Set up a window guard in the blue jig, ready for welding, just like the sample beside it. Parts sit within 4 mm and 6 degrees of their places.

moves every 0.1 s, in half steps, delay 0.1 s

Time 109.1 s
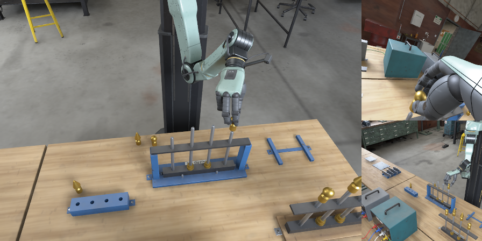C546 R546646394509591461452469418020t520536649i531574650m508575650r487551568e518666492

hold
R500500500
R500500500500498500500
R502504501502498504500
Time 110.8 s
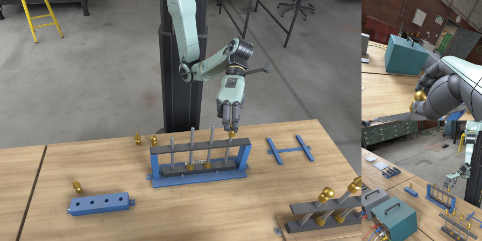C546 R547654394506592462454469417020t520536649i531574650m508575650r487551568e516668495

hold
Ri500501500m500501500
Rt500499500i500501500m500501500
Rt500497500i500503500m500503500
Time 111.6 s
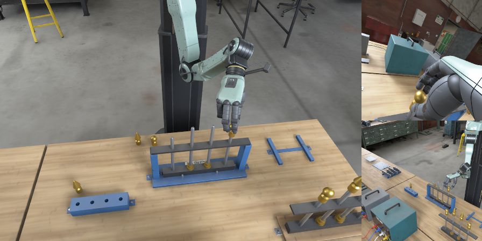C546 R547654394506592462454469417034t520529649i531583650m508583650r487549574e516668495

hold
Rr500500503
Rr500500502
hold
R500498504
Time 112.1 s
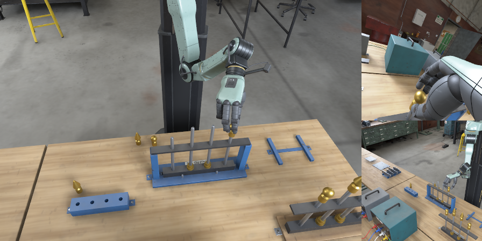C546 R547654394506592462454469417034t520529649i531583650m508583650r487548579e516668495

R497480515
R492466528500502500500
R470476540502514501500
R447500545503526502500m500501500
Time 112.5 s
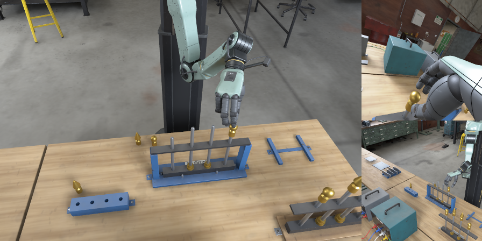C546 R545649398505592462452469418034t520529649i531583650m508583650r487548580e516668495

R436524537505532503500
R428542527507536504500t500499500i500501500
R422556526505538503500
R417562525505536503500m500501500
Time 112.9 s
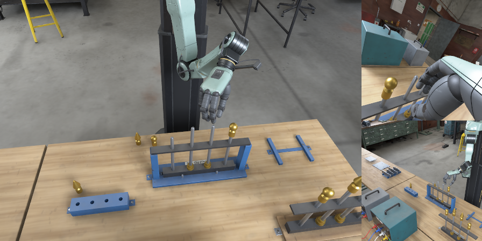C546 R530655406495594465434471431035t520529649i531583650m508584650r487548580e513669500

R415562529505536503500
R414560530505536503500t500499500i500501500
R415558533505534503500
R415556536505532503500m500501500
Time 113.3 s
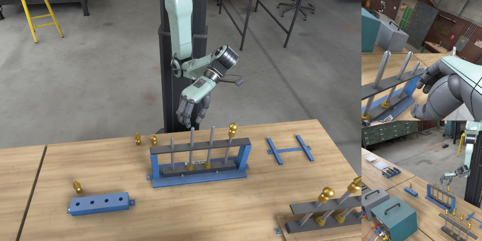C546 R509671414484595472417472453037t519528649i531584650m508585650r487548580e504671511

R416554539505532503500t500499500
R416554539505534503500t500499500i500501500
R420556536505534503500
R425560532505536503500
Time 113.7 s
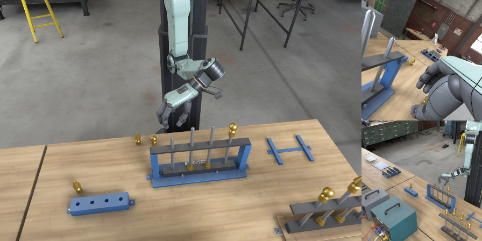C546 R492681422477595479409472471039t519527649i531585650m508585650r487548580e500672517

R433566526505534503500
R444570516505530503500
R462562507503520502500
R479546499502512501500
